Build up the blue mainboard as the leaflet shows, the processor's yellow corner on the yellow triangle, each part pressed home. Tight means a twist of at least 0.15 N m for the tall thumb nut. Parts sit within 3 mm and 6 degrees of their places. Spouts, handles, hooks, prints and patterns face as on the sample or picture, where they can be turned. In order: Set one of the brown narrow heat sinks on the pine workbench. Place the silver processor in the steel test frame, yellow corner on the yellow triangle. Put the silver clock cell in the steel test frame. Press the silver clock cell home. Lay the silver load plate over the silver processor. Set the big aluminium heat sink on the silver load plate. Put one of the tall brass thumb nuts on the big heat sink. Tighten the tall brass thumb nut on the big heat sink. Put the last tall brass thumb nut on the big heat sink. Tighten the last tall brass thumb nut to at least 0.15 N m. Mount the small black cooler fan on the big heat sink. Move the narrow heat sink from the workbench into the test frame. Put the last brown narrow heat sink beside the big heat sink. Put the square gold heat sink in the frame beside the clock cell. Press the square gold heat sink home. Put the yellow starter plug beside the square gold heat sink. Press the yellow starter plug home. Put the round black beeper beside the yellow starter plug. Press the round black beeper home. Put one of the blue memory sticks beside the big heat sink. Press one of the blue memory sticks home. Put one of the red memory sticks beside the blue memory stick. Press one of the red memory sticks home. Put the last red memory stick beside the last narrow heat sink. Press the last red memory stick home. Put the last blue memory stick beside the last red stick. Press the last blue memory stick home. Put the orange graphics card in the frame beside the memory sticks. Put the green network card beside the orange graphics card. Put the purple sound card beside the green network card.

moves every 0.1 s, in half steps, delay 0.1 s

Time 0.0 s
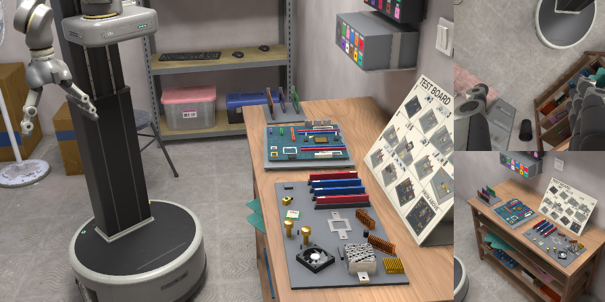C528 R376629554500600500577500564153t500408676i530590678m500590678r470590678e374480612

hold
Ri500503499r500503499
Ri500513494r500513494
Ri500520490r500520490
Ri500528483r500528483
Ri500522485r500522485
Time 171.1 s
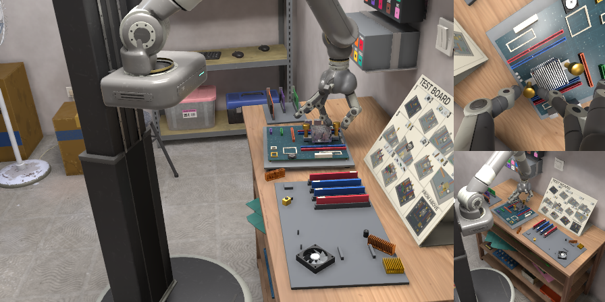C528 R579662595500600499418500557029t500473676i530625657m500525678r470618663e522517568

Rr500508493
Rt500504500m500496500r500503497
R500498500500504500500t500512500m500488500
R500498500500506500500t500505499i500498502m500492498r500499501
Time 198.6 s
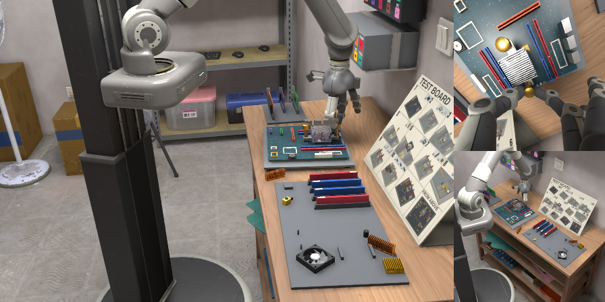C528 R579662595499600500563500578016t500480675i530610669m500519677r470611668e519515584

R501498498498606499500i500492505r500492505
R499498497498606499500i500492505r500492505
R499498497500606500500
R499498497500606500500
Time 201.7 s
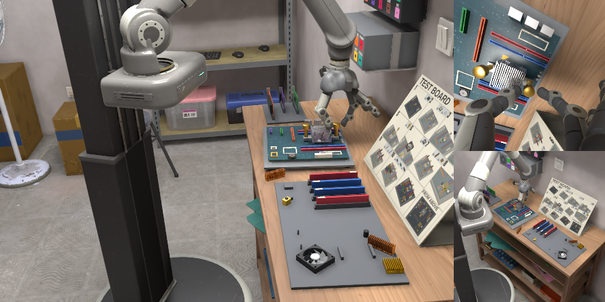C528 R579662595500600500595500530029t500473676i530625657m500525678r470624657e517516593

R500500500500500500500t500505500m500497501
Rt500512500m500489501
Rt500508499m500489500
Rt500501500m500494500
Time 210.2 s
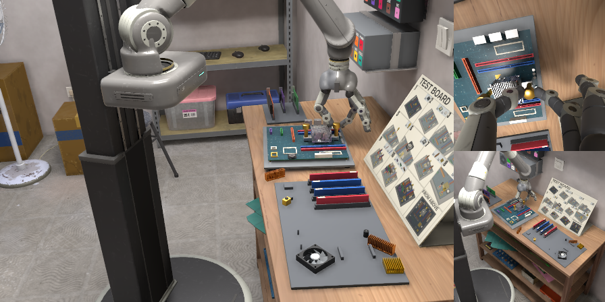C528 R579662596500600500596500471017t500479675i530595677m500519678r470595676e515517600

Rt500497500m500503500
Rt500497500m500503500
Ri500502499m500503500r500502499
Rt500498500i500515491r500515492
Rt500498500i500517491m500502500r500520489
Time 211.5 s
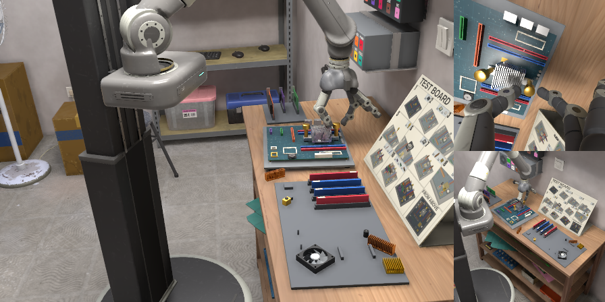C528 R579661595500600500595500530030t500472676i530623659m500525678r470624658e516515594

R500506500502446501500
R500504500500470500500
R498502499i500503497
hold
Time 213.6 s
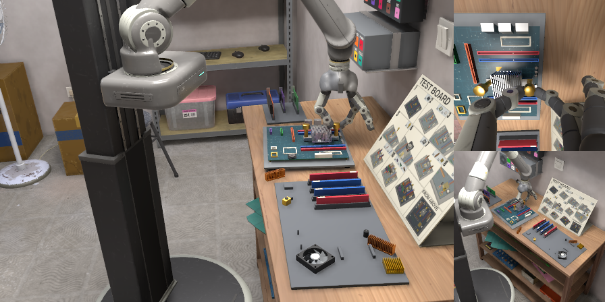C528 R579662595500600500599500485015t500480675i530604672m500518677r470599675e516517598

R500498504500512500500
R500498504499514502500i500496502r500499500
R501498505499512502500i500495502
R500498507500508500500
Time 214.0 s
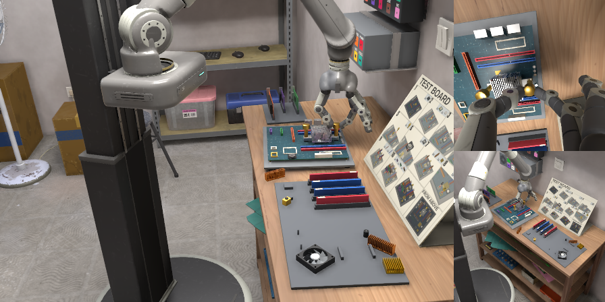C528 R579662594500600500596500473015t500480675i530599674m500518677r470597676e515517600

Rr500498500
hold
hold
R500500500500500500500
hold
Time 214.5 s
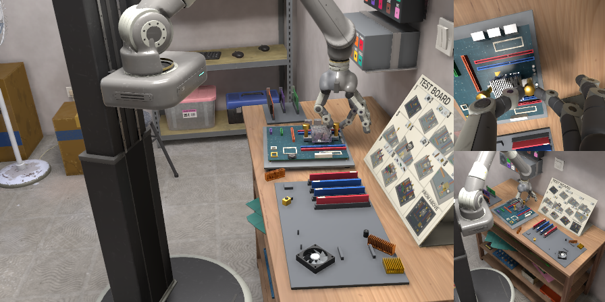C528 R579662594500600500595500470015t500480675i530595676m500518677r470594676e515517600

hold
hold
R500500500500500500500
hold
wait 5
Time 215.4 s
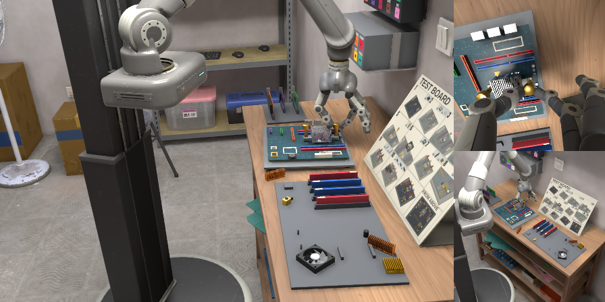C528 R579662594500600500595500470014t500480675i530595676m500518677r470594676e515517600

hold
Rt500525488m500463480
Rt500512496m500482493
Rt500499500m500500501
Rt500498500m500501500
Rt500497500m500503500
Rt500497499m500503499
Rt500497500i500504498m500504500r500504498
hold
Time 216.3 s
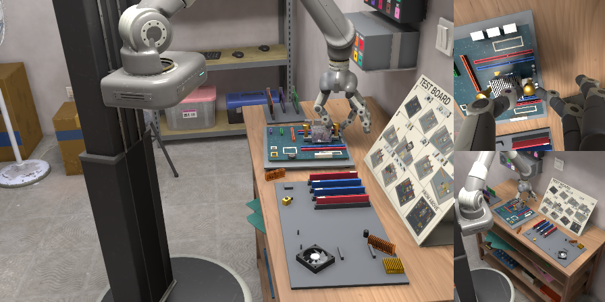C528 R579662594500600500595500469023t500476675i530595676m500522677r470595676e515517600

Ri500513493r500512494
R501496503500492500500t500498501i500519489m500502501r500519490
R501490505502482501500i500520488r500517490
R501492505502458501500i500515489r500514490
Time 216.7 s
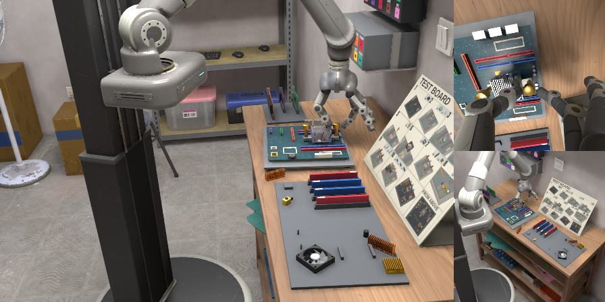C528 R579661595500600500597500474027t500474675i530611668m500524678r470610668e515517600

R499496502500428500500t500498500i500509492m500501500r500511491
R501498498500414500500i500506495r500509493
R501500498500412500500t500499500
R501504498500426500500
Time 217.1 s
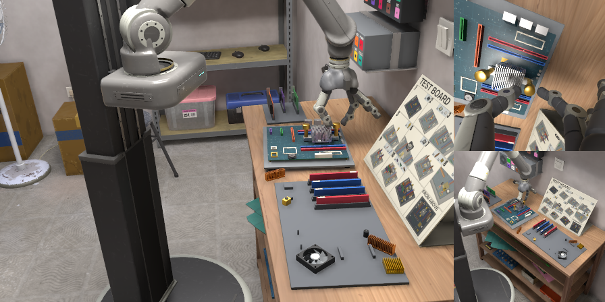C528 R579661595500600500596500529030t500472676i530624658m500525678r470623658e516515594

R500506500500444500500
R500506500502468501500
hold
R500500500500500500500
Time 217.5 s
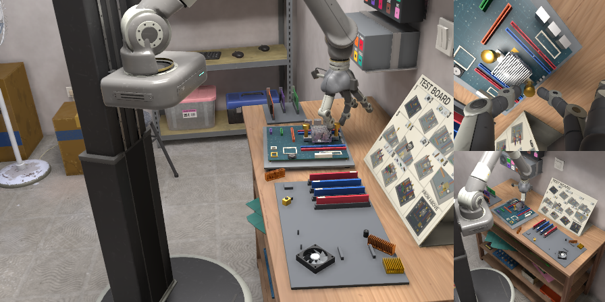C528 R579662595499600500579500561029t500473676i530624657m500525678r470624657e518515588

hold
hold
hold
hold
Rt500505500m500494500
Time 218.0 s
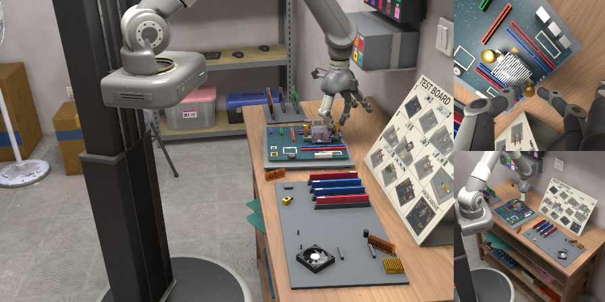C528 R579662595500600500580500561029t500473676i530624657m500525678r470624657e518515588

Rt500509500m500491500
Rt500508498i500498501m500487496r500497502
Rt500503500i500500499m500499500r500500499
Rt500509497i500499500m500485494r500498502
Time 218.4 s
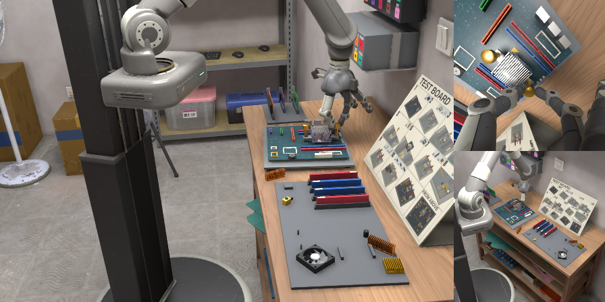C528 R579662595500600500580500561019t500478676i530623659m500520678r470622659e518515588

Rt500520492i500494505m500469486r500495504
Rt500529486i500494505m500456475r500492506
Rt500528486i500492506r500492506
R498498499500502500500t500528486i500492506r500492506
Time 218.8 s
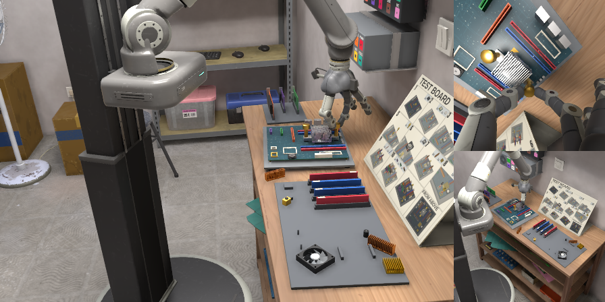C528 R579662595500600500580500560016t500479675i530618662m500518677r470617663e518515588

R498498499500512500500i500492505r500492505
R498498499500532500500i500492505r500492505
R498498499500560500500i500492505r500492505
R500498500500582500500i500493504r500492505e490506540
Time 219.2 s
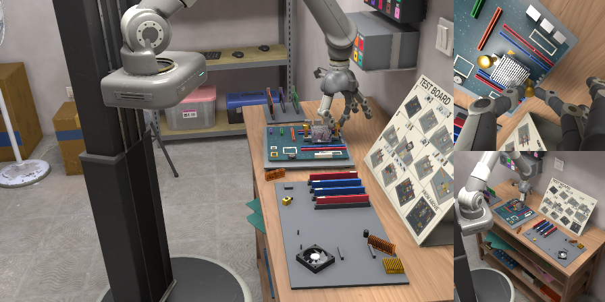C528 R579662595500600500589500545016t500480675i530609668m500518677r470608669e518515589

R500498500500592500500i500493504r500492504
R499498502500586500500i500493504r500491504
R500498504500564500500
R501498510500542500500i500494503r500496503
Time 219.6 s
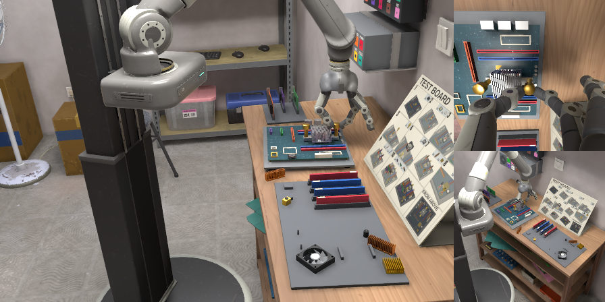C528 R579662594500600500598500483013t500480675i530600673m500516677r470598674e516517597

hold
R502498513502504501500
hold
hold
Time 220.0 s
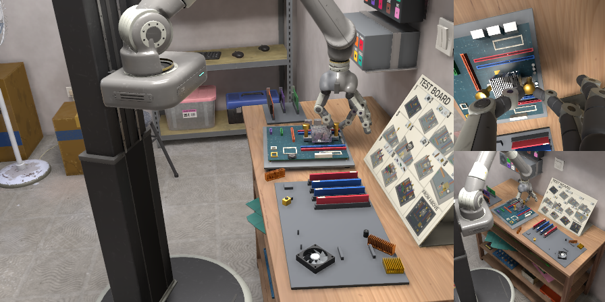C528 R579662593500600500595500470013t500480675i530596675m500516677r470595676e515517599

R499500502500500500500
hold
hold
hold
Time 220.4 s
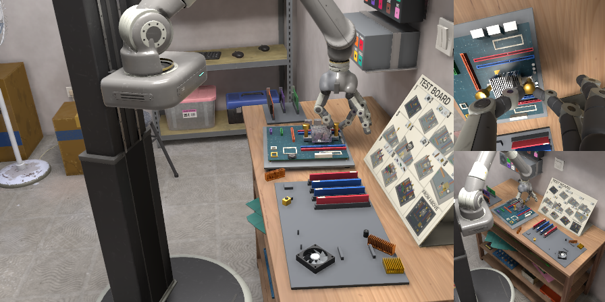C528 R579662593500600500595500470012t500480674i530596675m500516677r470595677e515517599

R500500500500500500500
hold
Rt500527487i500499501m500461478r500500499
hold
Rt500523489m500466482
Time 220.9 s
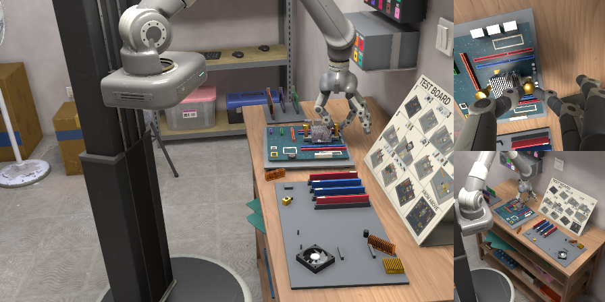C528 R579662593500600500595500470012t500480674i530596676m500516677r470595677e515517599

Rt500510496m500485494r500501500
Rt500499500i500501499m500500501r500500501
Rt500498500m500501500
Rt500497500m500503500
Rt500497500m500503499
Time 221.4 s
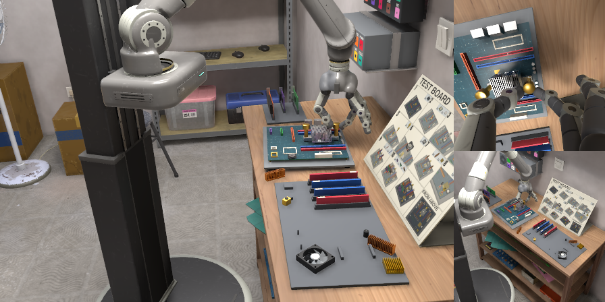C528 R579662593500600500595500470017t500478675i530596675m500518677r470595677e515517599

Rt500494500i500512494m500508500r500512493
Rt500494501i500516491r500521488
Rt500496501i500521487m500506501r500520487
Ri500517488r500515490
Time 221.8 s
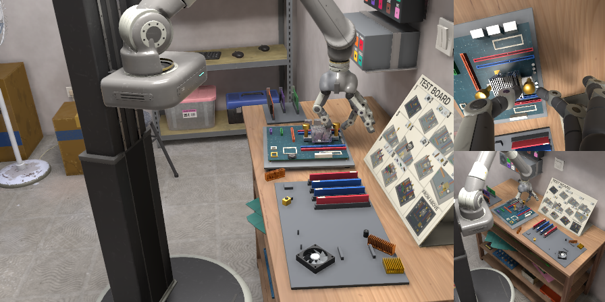C528 R579662593500600500595500470029t500473675i530608669m500525677r470610669e515517599

R500498500i500513491r500505496
R501490505i500507494r500506495
R503478511i500504497r500505496
R501472510r500505496
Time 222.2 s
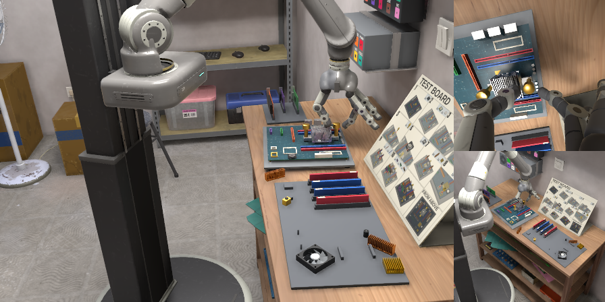C528 R579661594500600500595500470032t500471676i530623658m500526678r470617664e515517599

R500472504r500505496
R500484500r500505495
R500494500r500504496
Rr500504496
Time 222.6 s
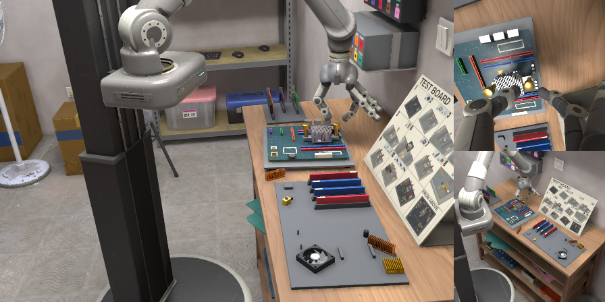C528 R579656595500600500595500470032t500471676i530625657m500526678r470621660e512514599

hold
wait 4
R499500502
hold
R500500500
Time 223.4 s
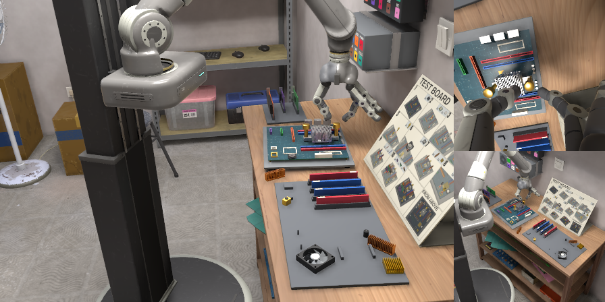C528 R579656595500600500595500470032t500471676i530625657m500526678r470621660e512514600

hold
R500494496500502500500t500493500m500507500
R497482486500506500500t500484500m500516500
R491474469500514500500t500482500m500518500
R483480443500526500500t500486500
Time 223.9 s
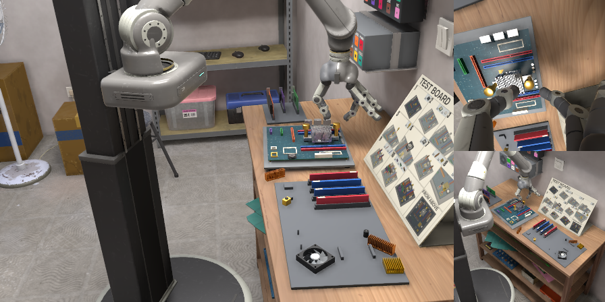C528 R579654594500600500595500468043t500466676i530625657m500532678r470621660e511513599

R476490423500534500500
R474500412500540500500r500505496
R472506406500544500500
R472508404500544500500
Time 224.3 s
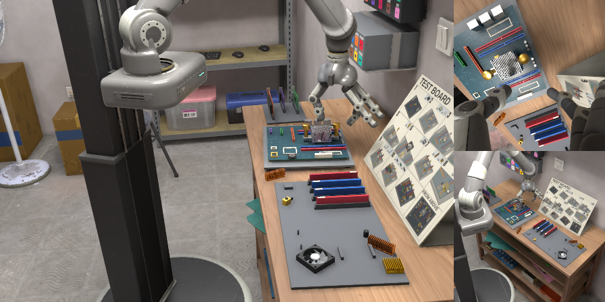C528 R574651578500600500584500445069t500453676i530625657m500545678r470622660e510508593

R471508401500542500500r500501499
R472508404500542500500e511502469
R472508404500544500500
R470508405499544502500
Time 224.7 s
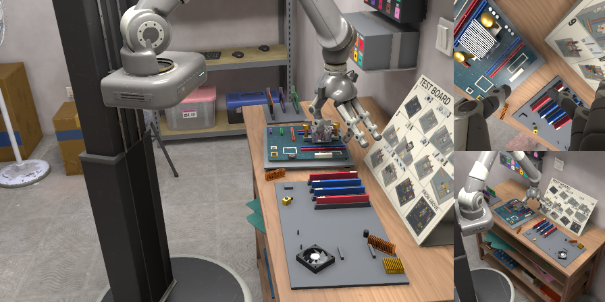C528 R568653556501600500561500421069t500453676i530625657m500545678r470625656e512508585

R472508404499544502500
R470508403500544500500
R472508404500542500500
R472508404500542500500
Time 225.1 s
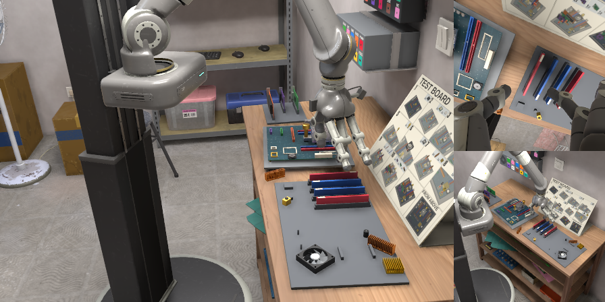C528 R561655535500600500530500405069t500453676i530625657m500545678r470625656e515509576

R472508404498544499500
R472508404498544499500
R472506404500544500500
R472508404500542500500e519528460
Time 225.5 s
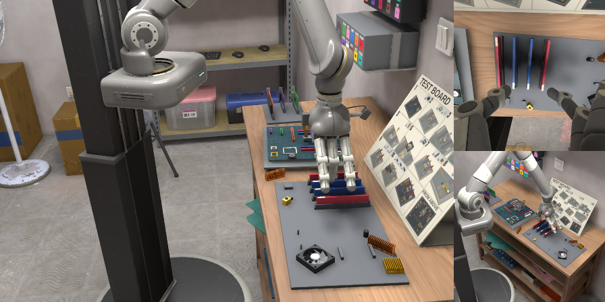C528 R555657513500600500496500400069t500453676i530625657m500545678r470625656e519512566

R472508404500542500500e519530460
R470508405499544502500e518530455
R472508404497544501500e515532451
R473508402498544499500e513534447
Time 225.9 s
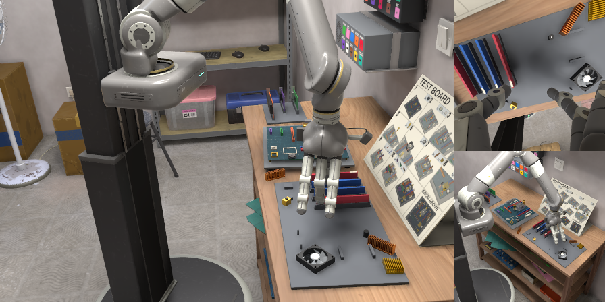C528 R548659492500600501463501407069t500453676i530625657m500545678r470625656e523519556

R472508404498544499500
R472508406500542500500
R474510412500540500500
R475514417498536499500
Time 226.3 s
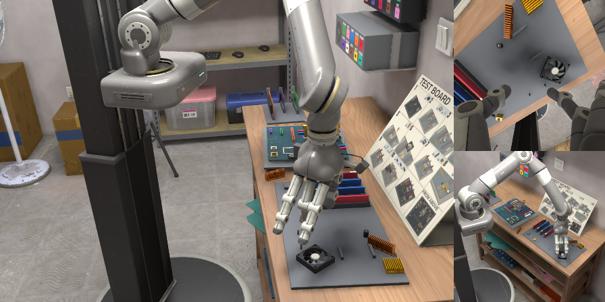C528 R542661470500600501434500425069t500453676i530625657m500545678r470625656e526527543

R479520434498530499500
R489526461498518499500
R498524485498506499500
R499512497
